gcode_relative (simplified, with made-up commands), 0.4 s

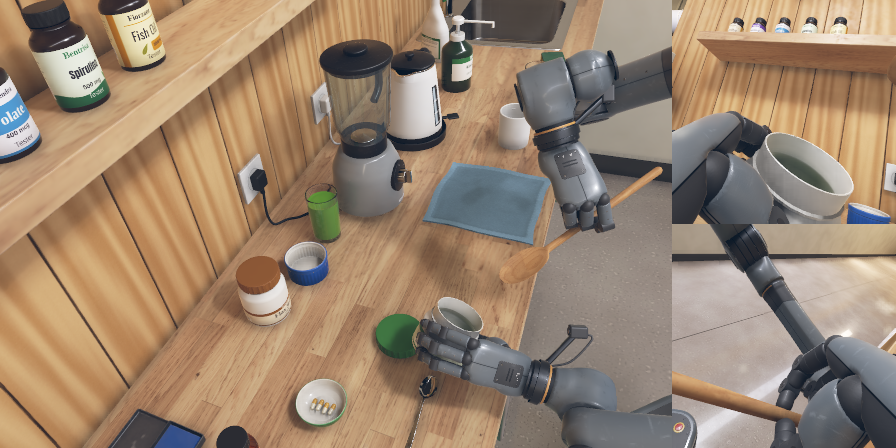R 380 -163 1137, -25 5 -97, 32 95 -4, 0, tips 17 34 107, 25 54 109, 6 45 63, -14 42 56. L 626 -160 1002, 30 -91 -30, -79 -6 -61, 86, tips 17 11 122, 28 -92 126, 6 -93 126, -17 -91 121. Camera 905 314 1721, -19 -74 -65, -93 34 -11

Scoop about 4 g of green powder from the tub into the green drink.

T1 G91 G1 X0.0 Y0.0 Z0.0 A0.0 B0.0 C0.0 S0.1
T2 G91 G1 X-0.5 Y2.3 Z1.7 A0.4 B-7.5 C0.0 S71.6
